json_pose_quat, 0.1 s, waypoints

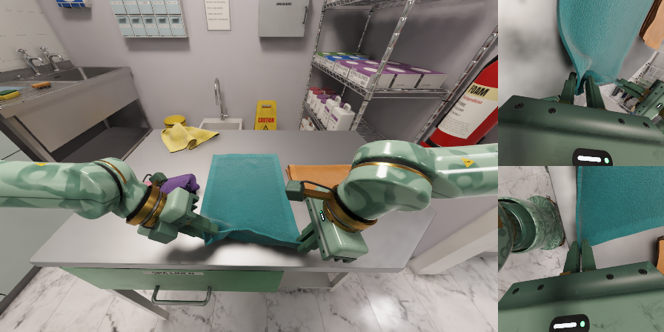R 384 -112 881, 5 28 -96, 100 -1 5, 5. L 413 89 879, 8 -63 -77, 5 -77 64, 19. Base. Head 0 40. Camera 226 0 1222, 77 0 -64, 0 -100 0
{"right": {"position": [0.384, -0.112, 0.881], "rotation": [0.082, -0.702, -0.698, -0.115], "gripper": 0.005}, "left": {"position": [0.413, 0.089, 0.879], "rotation": [0.337, 0.940, 0.039, 0.028], "gripper": 0.019}, "base": [0.000, 0.000, 0.000], "head": [0.000, 0.697]}

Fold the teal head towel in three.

{"right": {"position": [0.372, -0.113, 0.881], "rotation": [0.084, -0.701, -0.699, -0.112], "gripper": 0.026}, "left": {"position": [0.406, 0.107, 0.877], "rotation": [0.338, 0.940, 0.038, 0.029], "gripper": 0.027}, "head": [0.017, 0.699]}
